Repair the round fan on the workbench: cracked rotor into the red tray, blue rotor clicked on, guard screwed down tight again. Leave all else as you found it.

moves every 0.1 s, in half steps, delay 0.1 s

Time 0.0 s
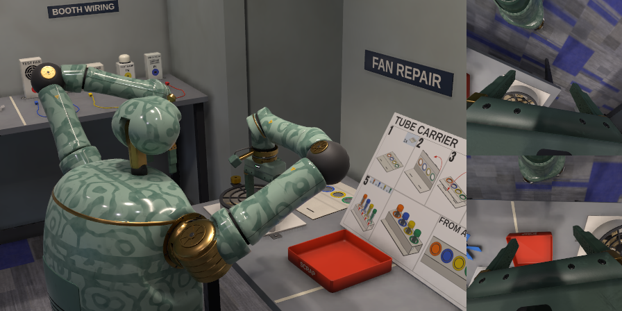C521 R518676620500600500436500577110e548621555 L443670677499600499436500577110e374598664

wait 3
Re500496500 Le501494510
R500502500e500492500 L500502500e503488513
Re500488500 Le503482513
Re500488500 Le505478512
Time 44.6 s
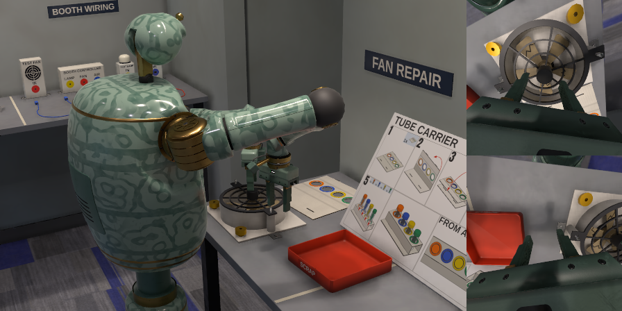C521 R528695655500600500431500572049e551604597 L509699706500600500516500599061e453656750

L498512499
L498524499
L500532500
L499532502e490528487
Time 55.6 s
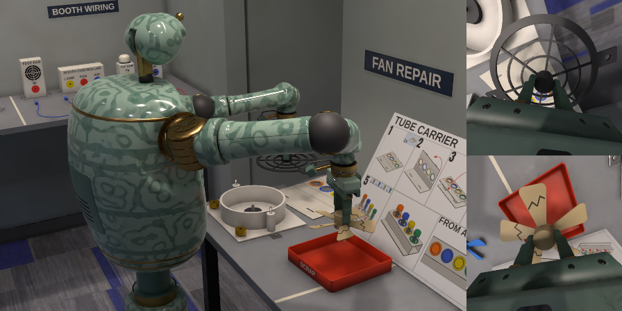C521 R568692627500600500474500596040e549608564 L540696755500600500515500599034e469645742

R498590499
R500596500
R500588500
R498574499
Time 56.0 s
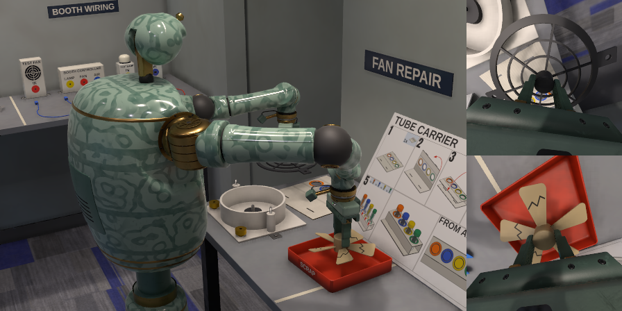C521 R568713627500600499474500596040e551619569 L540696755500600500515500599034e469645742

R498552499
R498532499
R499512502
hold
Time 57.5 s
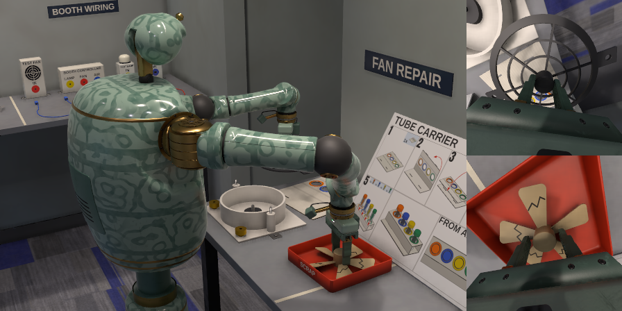C521 R568721627500600500473500596057e552624571 L540696755500600500515500599034e469645742

R500438500
R498420499
R498414496499502502500
R507430482499508502500
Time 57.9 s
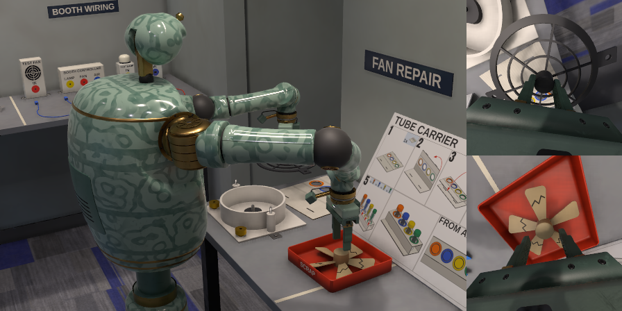C521 R568708627501600500474500596057e551618567 L540696755500600500515500599034e469645742

R518456460500518500500
R527480429502530501511
R537492401500544500500e469512425
R544498384500552500500
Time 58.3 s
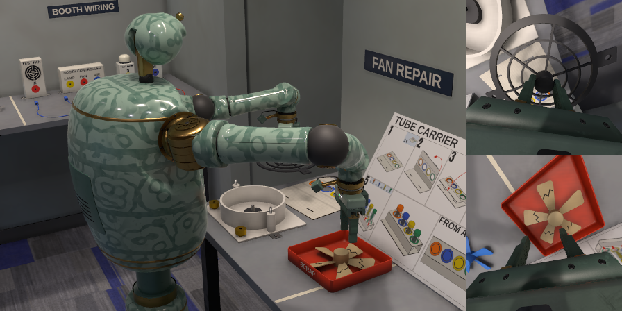C521 R572700617500600501489499599068e548613558 L540696756500600500515500599034e469645742

R548500379500554500500
R548500379499554502500
R547500380497554500500
R547500380498554499500
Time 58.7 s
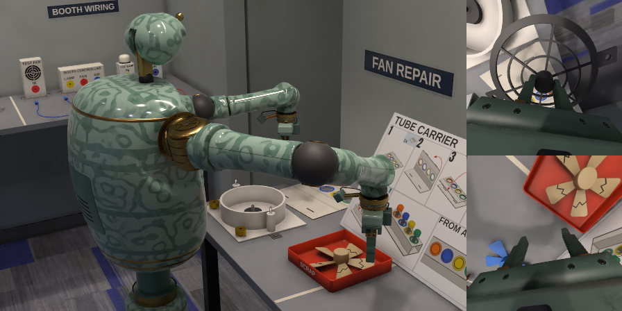C521 R582700592499600501528500596068e540616543 L540696755500600500515500599034e469645742

R548500379498554499500
R548500379500554500500
R548498379500554500500
R547504383498552499500
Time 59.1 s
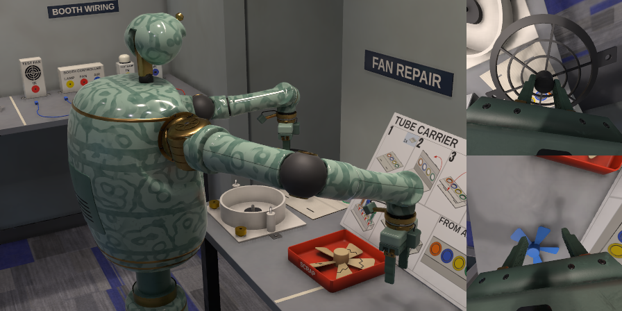C521 R593700563499600501566500575068e532619534 L540696755500600500515500599034e469645742

R544514391498548499500
R534528414498538499500
R523542447498524499500
R512540476498512499500
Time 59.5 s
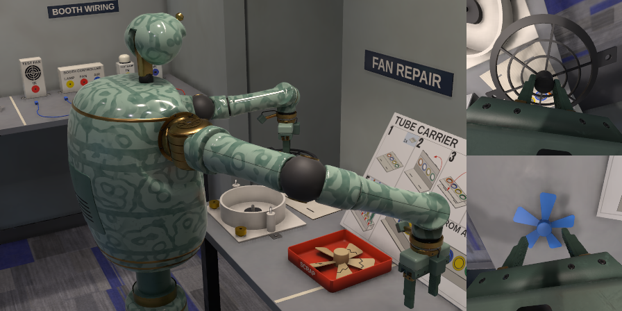C521 R600704546500600501584500555068e533621535 L540696755500600500515500599034e469645742

R504524493
R500508500
hold
hold
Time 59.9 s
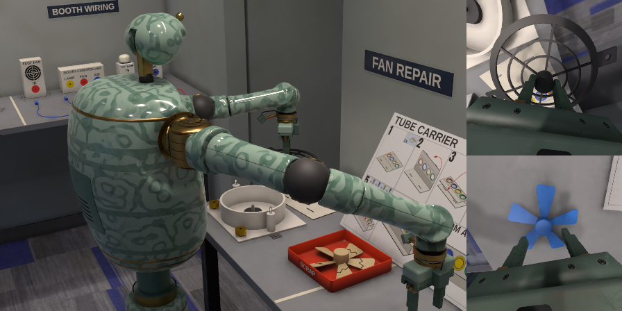C521 R601708544500600500586500552068e535623537 L540696755500600500515500599034e469645742

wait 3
R499500502
R497504503
R497518503
R497532503
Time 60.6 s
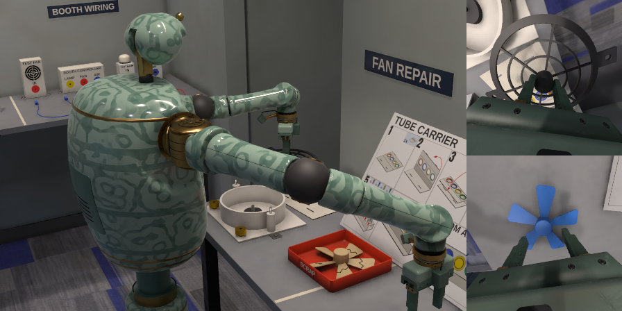C521 R601709544500600500585500552068e536623537 L540696755500600500515500599034e469645742

R496546502
R499550502
R500542500
R500528500
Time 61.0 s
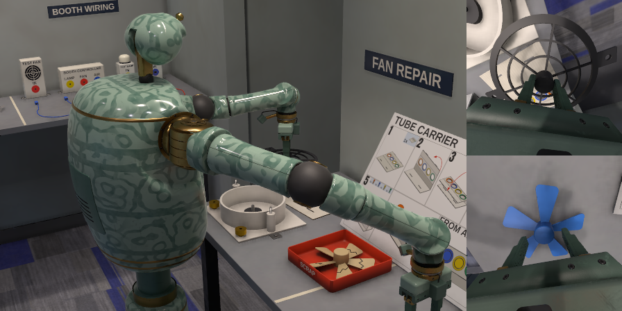C521 R600717545500600500585500552068e537627540 L540696755500600500515500599034e469645742

R498514499
hold
hold
R499498502500500500460
